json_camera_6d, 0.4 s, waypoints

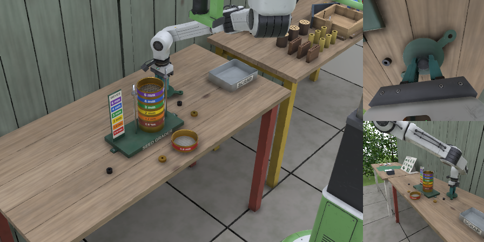R -86 -152 2077, -1 79 62, -74 -42 53, 29. Base. Camera 1201, 1 -79 -62
{"arm": {"position": [-0.086, -0.152, 2.077], "rotation": [-0.674, 0.450, -0.586, -0.739, -0.421, 0.527], "gripper": 0.029}, "base": [0.000, 0.000, 0.000]}

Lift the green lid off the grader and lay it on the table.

{"arm": {"position": [-0.086, -0.148, 2.081], "rotation": [-0.672, 0.452, -0.586, -0.740, -0.421, 0.524], "gripper": 0.017}, "base": [0.000, 0.000, 0.000]}
